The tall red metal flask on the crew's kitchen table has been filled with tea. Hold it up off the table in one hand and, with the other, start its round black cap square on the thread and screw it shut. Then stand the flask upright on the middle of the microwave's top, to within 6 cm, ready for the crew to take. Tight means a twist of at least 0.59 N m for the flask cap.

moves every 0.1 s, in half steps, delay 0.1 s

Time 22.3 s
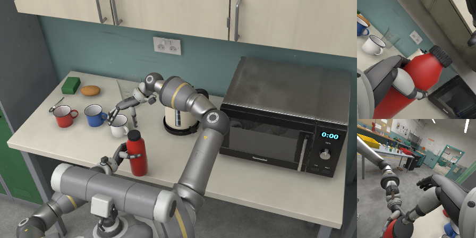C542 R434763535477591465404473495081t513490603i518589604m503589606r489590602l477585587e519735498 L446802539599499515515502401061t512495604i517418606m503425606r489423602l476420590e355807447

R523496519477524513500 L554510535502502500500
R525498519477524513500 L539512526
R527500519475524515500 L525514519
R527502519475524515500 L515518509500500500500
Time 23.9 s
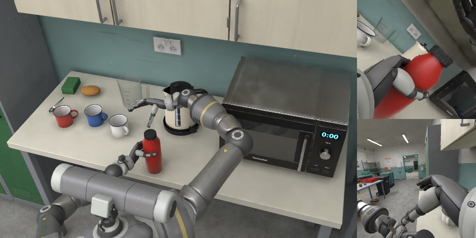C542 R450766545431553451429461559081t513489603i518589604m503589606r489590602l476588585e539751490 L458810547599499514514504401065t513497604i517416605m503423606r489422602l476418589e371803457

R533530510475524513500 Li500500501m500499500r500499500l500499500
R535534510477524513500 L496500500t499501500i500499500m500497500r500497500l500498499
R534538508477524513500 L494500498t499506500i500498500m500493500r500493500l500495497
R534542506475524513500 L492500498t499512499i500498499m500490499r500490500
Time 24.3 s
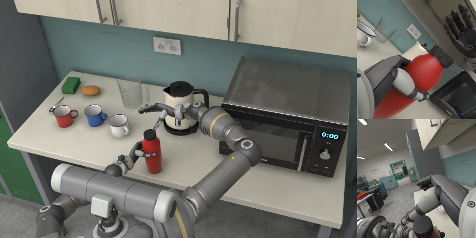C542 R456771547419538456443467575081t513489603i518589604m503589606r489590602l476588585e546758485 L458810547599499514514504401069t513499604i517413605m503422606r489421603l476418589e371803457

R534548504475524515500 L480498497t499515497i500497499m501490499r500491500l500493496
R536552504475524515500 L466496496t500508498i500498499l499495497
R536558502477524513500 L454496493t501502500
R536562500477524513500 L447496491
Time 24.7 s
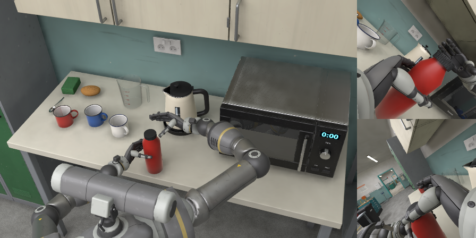C542 R464783549407519468464479591081t513489603i518589604m503589606r489590602l476588585e552764478 L452810546599499514514504401081t512513602i517411604m503411606r489410603l476412585e367802456

R534564498477524511500 L437496491t500498501l500500501
R532564496479522511500 L431494492
R528558496483518511500 L431494490
R522548497484514509500 L439494489
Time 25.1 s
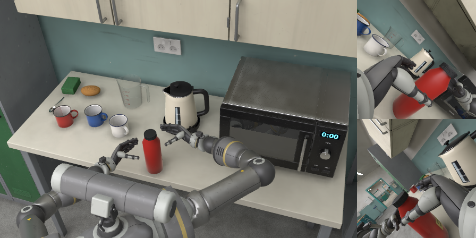C542 R471796549402506483482492598081t513489603i518589604m503589606r489590602l476588585e555768472 L438809544599499514514504401081t513511603i517411604m504410605r489410603l476412586e356797453

R518536497488512507500 L448496493
R512526499492508504500 L458496494
R506514500 L468496496
L476498497
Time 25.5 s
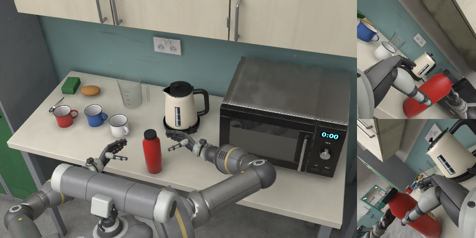C542 R475804549401500490490500599081t513489603i518589604m503589606r489590602l476588585e556770471 L427808543599499514514504401081t513511603i517411604m504410605r489410603l477413587e348792450

L488498499
R500500500
hold
hold
hold
L500500500
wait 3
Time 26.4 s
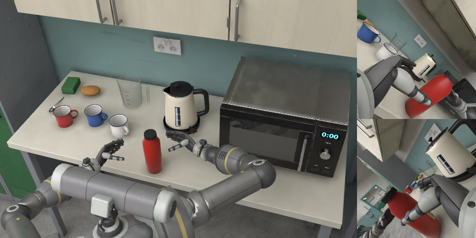C542 R475804549401500490490500599081t513489603i518589604m503589606r489590602l476588585e556770471 L425808542599499514514504401081t513511603i517411604m504410605r489410603l477414587e346791449

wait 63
R482508497
R462516496498502500500
R448520495
R442520493
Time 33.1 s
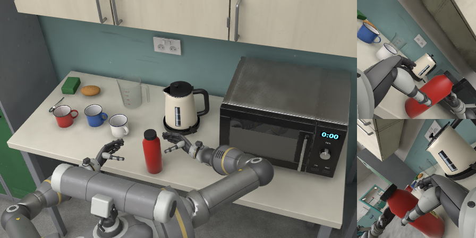C542 R469806548400500491491500600081t513489603i518589604m503589606r489590602l476588585e555769474 L425808542599499514514504401081t513511603i517411604m504410605r489410603l477414587e346791449

R446518493
R454514493
R464510496
R472506498
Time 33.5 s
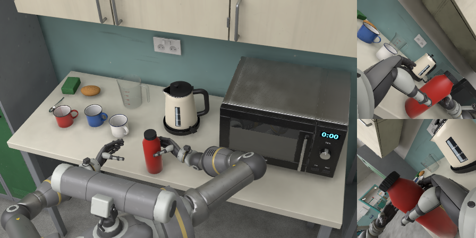C542 R458810547400500491491500600081t513489603i518589604m503589606r489590602l476588585e550770480 L425808542599499514514504401081t513511603i517411604m504410605r489410603l477414587e346791449

R484502499
hold
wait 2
Rt500502501i500495501m500498500r500498500l500498501
Rt500505501i500492501m500495499r500495500l500496502
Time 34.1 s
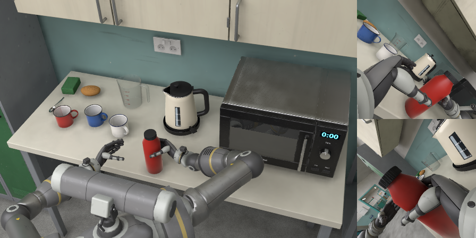C542 R455810547400500491491500600081t513489603i518589604m503589606r489590602l476588585e548770483 L425808542599499514514504401081t513511603i517411604m504410605r489410603l477414587e346791449

Ri500492501
Rt500505501i500494500m500496500r500496500
Rt500502500i500500501m500494500r500496500l501497502
Rt500499500i500501500r500496500l501495503
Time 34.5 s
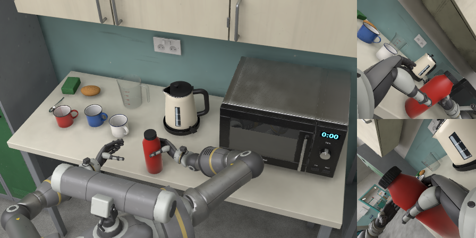C542 R455810547400500491491500600078t513493604i518581605m503584605r489585602l476584587e548770483 L425808542599499514514504401081t513511603i517411604m504410605r489410603l477414587e346791449

Rm500495500r500496500l501492504
Ri500501500m500495500r500496500l500499500
Ri500501500m500495500r500496500l500501500
Rm500495500r500496500
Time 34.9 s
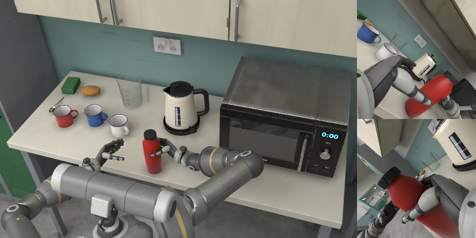C542 R455810547400500491491500600076t513492604i518583605m503578605r489580602l477579590e548770483 L425808542599499514514504401081t513511603i517411604m504410605r489410603l477414587e346791449

R500500498t500512502i500494501m500498500r500496500l500499501
Rt501530503i500485502m500494500l500499500
Rt502547498i499476501m500489499r500495500
Rt502547495i499477500m500486498r500492500l500497501
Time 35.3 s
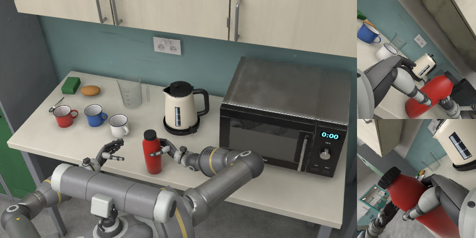C542 R455810546400500490490500600068t513498605i518579606m503577605r489578602l477579590e548770483 L425808542599499514514504401081t513511603i517411604m504410605r489410603l477414587e346791449

R500496500t502546494i499477499m501485498l500496501
R502478502t501545494
R508458504500504500500r501492500
R521442509500510500500t500546494i500480500r501492500
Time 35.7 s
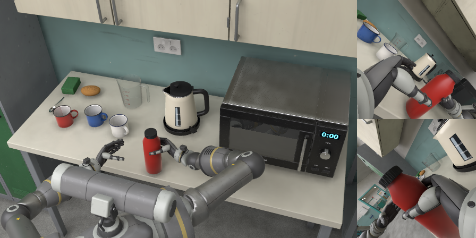C542 R456807547400500491491500600065t514498605i517576606m503575605r489576602l477576591e549770482 L425808542599499514514504401081t513511603i517411604m504410605r489410603l477414587e346791449

R535436516500516500500
R549430523500520500500
R558424527500524500500t499546494l501498501
R562422527500526500500
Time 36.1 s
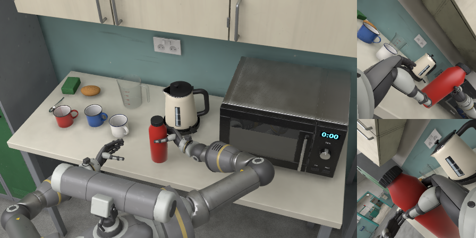C542 R463795550400500502502501600065t514498605i517576606m503575605r489576602l477576591e555769473 L425807542599499514514504401081t513511603i517411604m504410605r489410603l477414587e346791449

R560424527500526500500
R553432525500524500500
R547440521502520502500
R543444518500518502500
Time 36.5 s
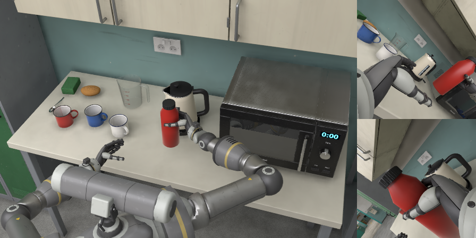C542 R477778557403500523523500597065t513498605i517577606m503575605r489576602l477577591e560769463 L425808542599499514514504401081t513511603i517411604m504410605r489410603l477414587e346791449

R543446520500520500500t499546494i501480500l501498501
R543446520500520498500
R541444520500520500500
R537446518502518502500
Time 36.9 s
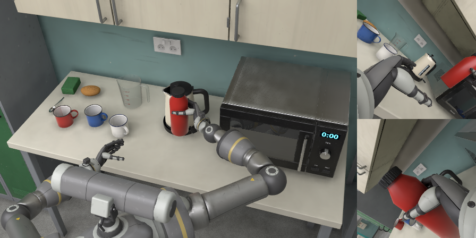C542 R487766562407501537537500593065t512498605i517576606m503575605r489576602l477577591e562764460 L425808542599499514514504401081t513511603i517411604m504410605r489410603l477414587e346791449

R535450516502516500500
R537450516500516500500
R541444518500518500500
R543436520502520500500
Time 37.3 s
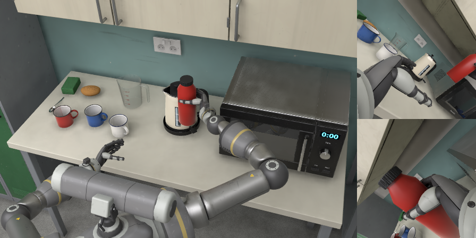C542 R496756566413500549549501587065t512498605i517576606m503575605r489576602l477577591e562754458 L425808542599499514514504401081t513511603i517411604m504410605r489410603l477414587e346791449

R545432522502522500500
R547432523500522502500
R543436522500520500500
R537444518500518500500
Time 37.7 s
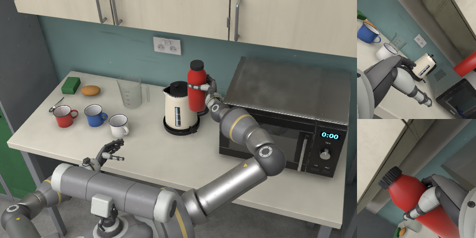C542 R507742572422500562562500578065t512498605i517576606m503575605r489576602l477577591e557735456 L425808542599499514514504401081t513511603i517411604m504410605r489410603l477414587e346791449

R531456514500514500500
R523468509502510500500t500545494m500486498r501492500l500499501
R514482505502506500500
R506490502e486480499
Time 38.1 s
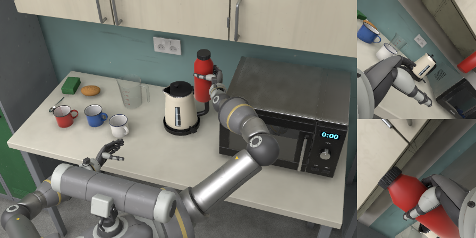C542 R512734575428500569569500572065t512498605i517576606m503575605r489576602l477577591e551723455 L425808542599499514514504401081t513511603i517411604m504410605r489410603l477414587e346791449

R502496500e488482499
Re496492500
Le502504498
Rt503545494l500497501
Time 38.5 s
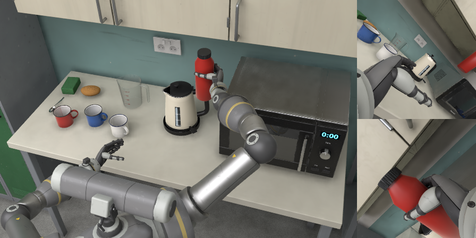C542 R513733575428500570570500572065t511498605i517576606m503575605r489577602l477578591e549720455 L425807542599499514514504401081t513511603i517411604m504410605r489410603l477414587e346790449

hold
hold
hold
hold
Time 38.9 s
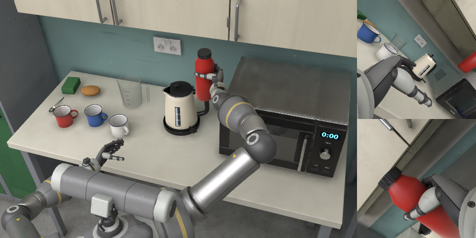C542 R513733575428500570570500572065t511498605i517576606m503575605r489577602l477578591e549720455 L425808542599499514514504401081t513511603i517411604m504410605r489410603l477414587e347791449

R500496498
hold
Rt504545495l500498501
R500498498
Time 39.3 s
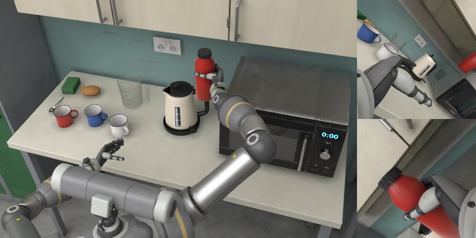C542 R513733575428500570570500572065t511499605i517576606m503575605r489577602l477578591e549720455 L425808542599499514514504401081t513511603i517411604m504410605r489410603l477414587e347791449

hold
hold
hold
hold
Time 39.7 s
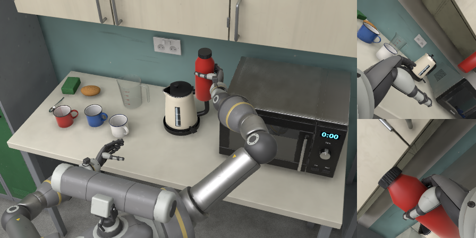C542 R513733575428500570570500572065t513498605i517576606m503575605r489576602l477577591e549720455 L425808542599499514514504401081t513511603i517411604m504410605r489410603l477414587e347791449

hold
hold
hold
hold
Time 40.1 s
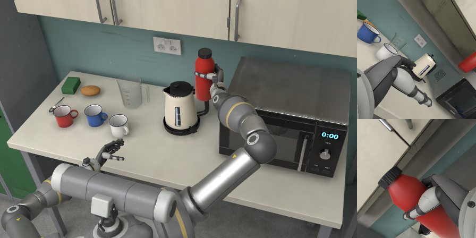C542 R513733575428500570570500572065t513498605i517576606m503575605r489576602l477577591e549720455 L425808542599499514514504401081t513511603i517411604m504410605r489410603l477414587e347791449

hold
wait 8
Rt501544495l500499500
hold
hold
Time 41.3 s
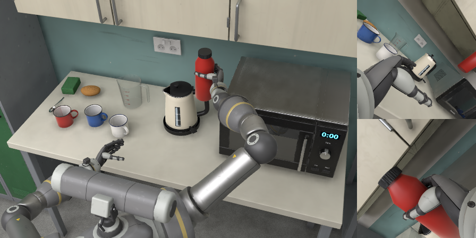C542 R513733575428500570570500572065t513498605i517576606m503575605r489576602l477577591e549720455 L425808542599499514514504401081t513511603i517411604m504410605r489410603l477414587e347791449

hold
hold
hold
hold
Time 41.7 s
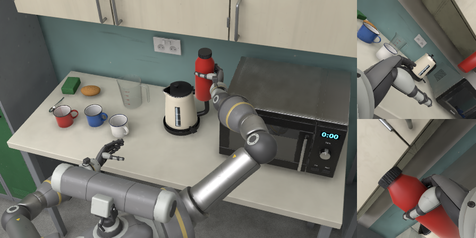C542 R513733575428500570570500572065t513498605i517576606m503575605r489576602l477577591e549720455 L425808542599499514514504401081t513511603i517411604m504410605r489410603l477414587e347791449

hold
hold
hold
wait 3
R520498503498506500500
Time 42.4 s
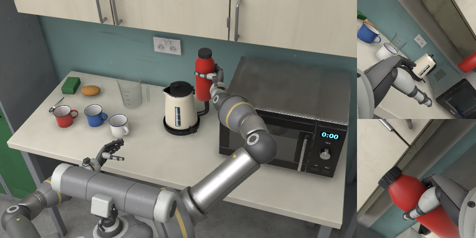C542 R513733575428500570570500572065t513498605i517576606m503575605r489576602l477577591e549720455 L425808542599499514514504401081t513511603i517411604m504410605r489410603l477414587e347791449

R544498508498510500500e494490496
R565498510500514500500e490486499
R579500514500516500500e482480501
R589500515500518500500e480480507
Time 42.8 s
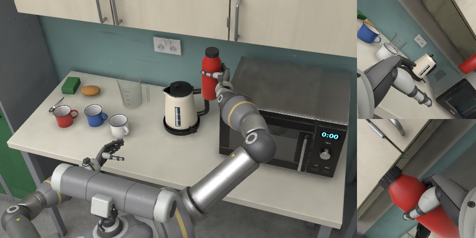C542 R520733576432500573573500568065t513498605i517576606m503575605r489576602l477577591e548718454 L425808542599499514514504401081t513511603i517411604m504410605r489410603l477414587e347791449

R593498517500520500500
R597498517500522500500
R599502517500522500500
R595500517500522500500e495506520
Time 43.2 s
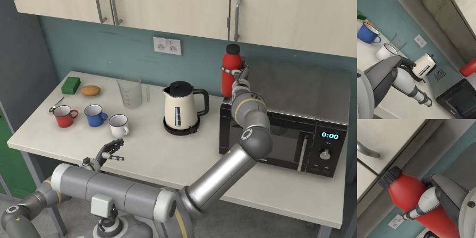C542 R543733581445500583583500555065t513498605i517576606m503575605r489576602l477577591e546717456 L425807542599499514514504401081t513511603i517411604m504410605r489410603l477414587e346791449

R595498517498522500500e489502527
R595498517498520500500e494510528
R597500517500520500500e496518532
R597502517500522500500e492518538
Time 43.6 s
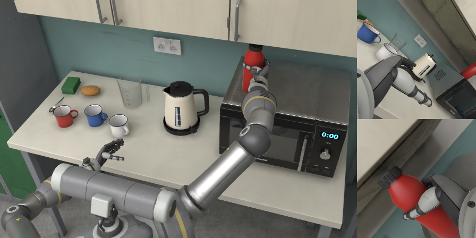C542 R565734585459501591591501541065t513498605i517576606m503575605r489576602l477577591e545719461 L425807542599499514514504401081t513511603i517411604m504410605r489410603l477414587e346791449

R593498519500522500500e492524542
R587496517500520500500t500544495m501487499e494532542
R583498516500518500500e494538544
R571500512500516500500
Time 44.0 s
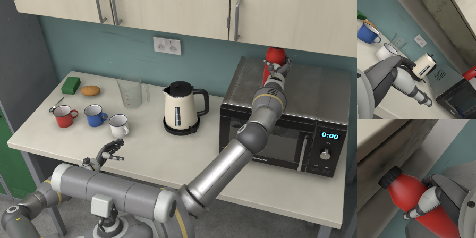C542 R587734589473501596596501527065t513498605i517576606m503575605r489576602l477577591e545725470 L425808542599499514514504401081t513511603i517411604m504410605r489410603l477414587e347791449

R557498511500514500500
R542500506500510500500
R530506504500508500500l500501500
R518512501
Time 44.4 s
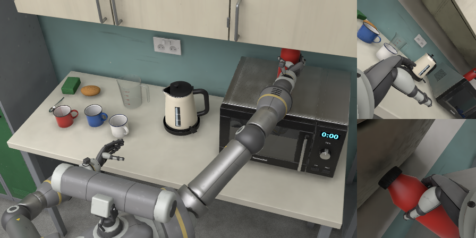C542 R600735591483501599599501517065t512498605i517576606m503575605r489576602l477577591e545735477 L425808542599499514514504401081t513511603i517411604m504410605r489410603l477414587e347791449

R506514500
R500508498
Rm501486498l500501500
hold
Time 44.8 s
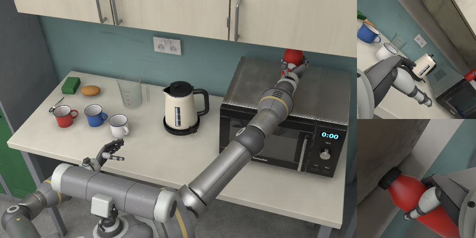C542 R603737591485501599599501515065t511499605i518576606m503576606r490577602l477579590e545737479 L425807542599499514514504401081t513511603i517411604m504410605r489410603l477414587e347791449

Rt503543495l500498501
hold
R500502500t501535498i499484500m500489499r500493500
Rt500513501i500494501m500496500r500497500l499500500
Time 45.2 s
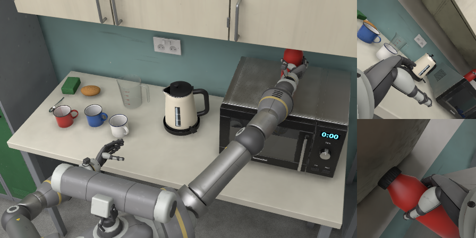C542 R603738592485501599599501515065t512499605i518576606m504575606r490577602l477578590e545737479 L425808542599499514514504401081t513511603i517411604m504410605r489410603l477414587e347791449

R502500500t499500500i500501500m500501500r500501500l500501500
Rt499500500l500502499
R500500498t499500500i500501500m500501500r500502500 L500500500
Rm500501500l500502499
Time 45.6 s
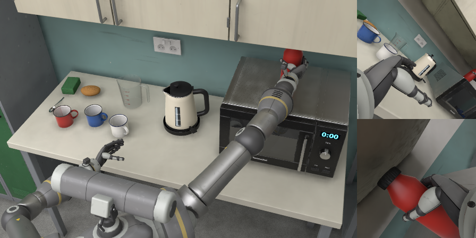C542 R603738592485501599599501515070t512495604i518578606m504576606r490578602l477579590e545738479 L425808542599499514514504401081t513511603i517411604m504410605r489410603l477414587e347791449

R502498498t499499500i500502500m500503500r500503500l500503499
R502498496t500496500i500506500m500509500r500508500l500506497
R502498492t500495499i500509498m500512500r500508500l499507496
R501498480t501495499r500507500
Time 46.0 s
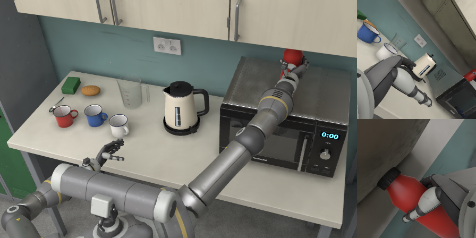C542 R603738591485501599599501515075t512493604i518581606m504580606r490581602l477583588e545737478 L425808542599499514514504401081t513511603i517411604m504410605r489410603l477414587e347791449

R504496464r500505500
R509494447t501499500
R511494437i499501500
R512496433
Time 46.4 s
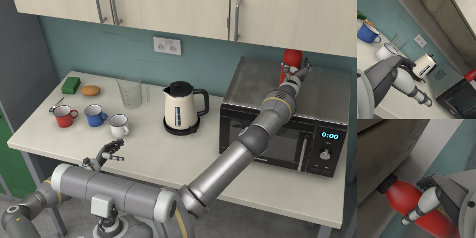C542 R604737584485501599599501515081t512489603i518588604m504589606r490590602l477585587e547730471 L425808542599499514514504401081t513511603i517411604m504410605r489410603l477414587e347791449

R512496431
R511496437
R507496446
R506498460
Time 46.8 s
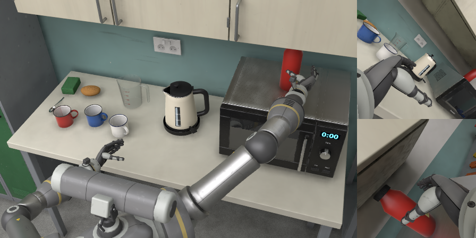C542 R606736569485501599599501515081t513489603i517589604m504589606r490590602l477585587e550723457 L425808542599499514514504401081t513511603i517411604m504410605r489410603l477414587e347791449

R504498472
R503498486
hold
R500500500
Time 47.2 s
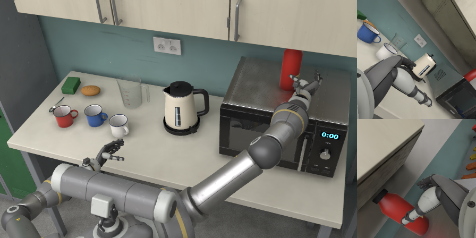C542 R607736562485501599599501515081t513489603i517589604m504590606r490590602l477585587e551721450 L425808542599499514514504401081t513511603i517411604m504410605r489410603l477414587e347791449

hold
hold
hold
R500500502
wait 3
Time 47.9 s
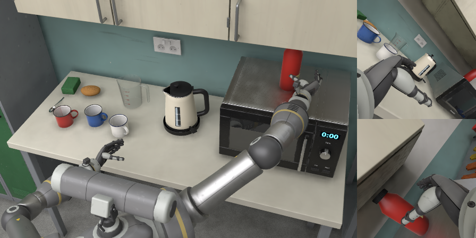C542 R607736562485501599599501515081t513489603i517589604m504590606r490590602l477585587e551721450 L425808542599499514514504401081t513511603i517411604m504410605r489410603l477414587e347791449

hold
hold
hold
hold
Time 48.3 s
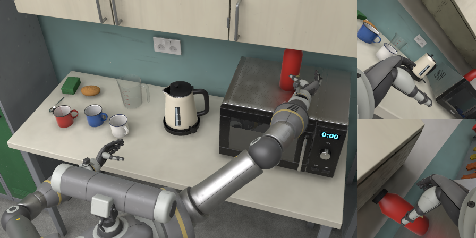C542 R607736562485501599599501515081t513489603i517589604m504590606r490590602l477585587e551721450 L425808542599499514514504401081t513511603i517411604m504410605r489410603l477414587e347791449

hold
hold
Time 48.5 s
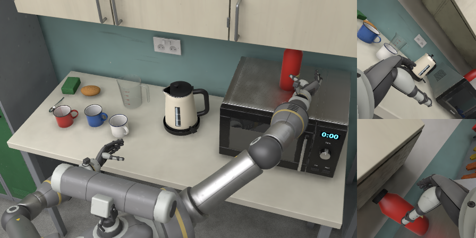C542 R607736562485501599599501515081t513489603i517589604m504590606r490590602l477585587e551721450 L425808542599499514514504401081t513511603i517411604m504410605r489410603l477414587e347791449

hold
hold
hold
hold
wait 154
done
